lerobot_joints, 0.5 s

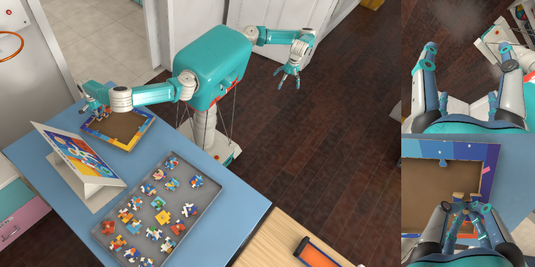R joints 90 121 114 90 -109 -67 24, -308 -569 69, -1 0 -100, -88 47 1, 7, tips 0 -12 123, 8 0 123, 0 8 123, -13 0 123. L joints 81 59 -43 122 -75 110 -7, 368 205 211, 0 0 -100, 0 -100 0, 126, tips 0 73 123, 73 0 123, 0 -73 123, -73 0 123. Torso joints 326. Base. Camera 696 -984 1277, -34 47 -82, 76 64 5
{"right_j1.pos": 89.9, "right_j2.pos": 120.9, "right_j3.pos": 114.4, "right_j4.pos": 89.5, "right_j5.pos": -109.4, "right_j6.pos": -66.8, "right_j7.pos": 23.5, "right_grip.pos": 5, "right_thumb_x.pos": 0.0, "right_thumb_y.pos": -12.2, "right_thumb_z.pos": 122.9, "right_index_x.pos": 7.6, "right_index_y.pos": 0.0, "right_index_z.pos": 122.7, "right_middle_x.pos": 0.0, "right_middle_y.pos": 7.8, "right_middle_z.pos": 122.5, "right_ring_x.pos": -12.8, "right_ring_y.pos": 0.0, "right_ring_z.pos": 123.2, "left_j1.pos": 81.1, "left_j2.pos": 58.8, "left_j3.pos": -42.9, "left_j4.pos": 121.8, "left_j5.pos": -74.7, "left_j6.pos": 110.5, "left_j7.pos": -7.1, "left_grip.pos": 100, "left_thumb_x.pos": 0.0, "left_thumb_y.pos": 72.7, "left_thumb_z.pos": 123.1, "left_index_x.pos": 72.8, "left_index_y.pos": 0.0, "left_index_z.pos": 123.1, "left_middle_x.pos": 0.0, "left_middle_y.pos": -72.8, "left_middle_z.pos": 123.1, "left_ring_x.pos": -72.8, "left_ring_y.pos": 0.0, "left_ring_z.pos": 123.1, "t1.pos": 325.9, "forward.pos": 0.0, "left.pos": 0.0, "turn_left.pos": 0.0}

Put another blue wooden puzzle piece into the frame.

{"right_j1.pos": 91.7, "right_j2.pos": 122.3, "right_j3.pos": 115.0, "right_j4.pos": 88.1, "right_j5.pos": -110.0, "right_j6.pos": -65.1, "right_j7.pos": 23.8, "right_grip.pos": 0, "right_thumb_x.pos": 0.0, "right_thumb_y.pos": -5.5, "right_thumb_z.pos": 120.1, "right_index_x.pos": 0.9, "right_index_y.pos": 1.0, "right_index_z.pos": 118.9, "right_middle_x.pos": 3.0, "right_middle_y.pos": 0.8, "right_middle_z.pos": 118.7, "right_ring_x.pos": -1.9, "right_ring_y.pos": 2.0, "right_ring_z.pos": 118.2, "left_j1.pos": 81.1, "left_j2.pos": 58.8, "left_j3.pos": -42.9, "left_j4.pos": 121.8, "left_j5.pos": -74.7, "left_j6.pos": 110.5, "left_j7.pos": -7.0, "left_grip.pos": 100, "left_thumb_x.pos": 0.0, "left_thumb_y.pos": 72.7, "left_thumb_z.pos": 123.1, "left_index_x.pos": 72.8, "left_index_y.pos": 0.0, "left_index_z.pos": 123.1, "left_middle_x.pos": 0.0, "left_middle_y.pos": -72.8, "left_middle_z.pos": 123.1, "left_ring_x.pos": -72.8, "left_ring_y.pos": 0.0, "left_ring_z.pos": 123.1, "t1.pos": 325.9, "forward.pos": 0.2, "left.pos": 0.0, "turn_left.pos": 0.0}
